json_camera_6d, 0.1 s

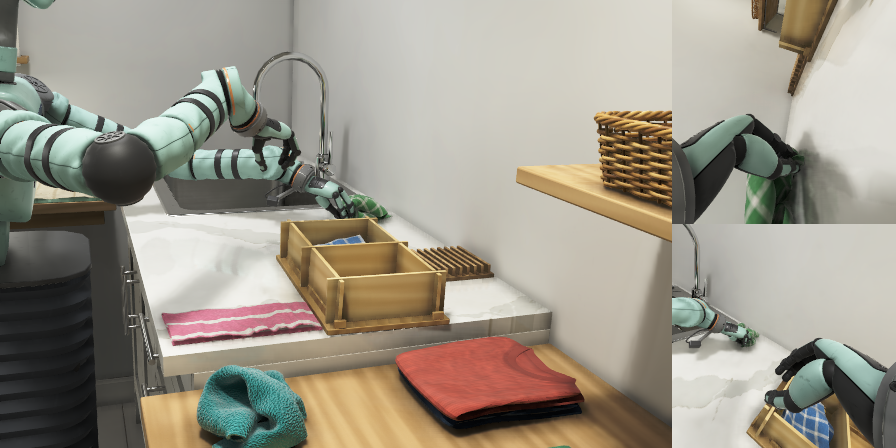R -114 -110 1322, -9 74 67, 90 -23 37, 24, tips 13 21 105, 18 57 106, 3 58 105. L 22 -15 1639, 55 76 35, -69 19 69, 0, tips 12 -30 106, 18 -41 105, 4 -42 107. Base. Camera 443, 3 -96 -27
{"right": {"position": [-0.114, -0.110, 1.322], "rotation": [-0.432, -0.634, 0.641, 0.898, -0.233, 0.374], "gripper": 0.024, "thumb": [0.013, 0.021, 0.105], "index": [0.018, 0.057, 0.106], "middle": [0.003, 0.058, 0.105]}, "left": {"position": [0.022, -0.015, 1.639], "rotation": [-0.458, 0.624, -0.633, -0.695, 0.192, 0.693], "gripper": 0.000, "thumb": [0.012, -0.030, 0.106], "index": [0.018, -0.041, 0.105], "middle": [0.004, -0.042, 0.107]}, "base": [0.000, 0.000, 0.000]}

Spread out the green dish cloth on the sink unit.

{"right": {"position": [-0.114, -0.110, 1.322], "rotation": [-0.432, -0.634, 0.641, 0.898, -0.233, 0.374], "gripper": 0.024, "thumb": [0.013, 0.021, 0.105], "index": [0.018, 0.058, 0.106], "middle": [0.003, 0.058, 0.105]}, "left": {"position": [0.022, -0.019, 1.638], "rotation": [-0.458, 0.624, -0.633, -0.695, 0.192, 0.693], "gripper": 0.000, "thumb": [0.014, -0.047, 0.100], "index": [0.017, -0.032, 0.101], "middle": [0.004, -0.035, 0.103]}, "base": [0.000, 0.000, 0.000]}
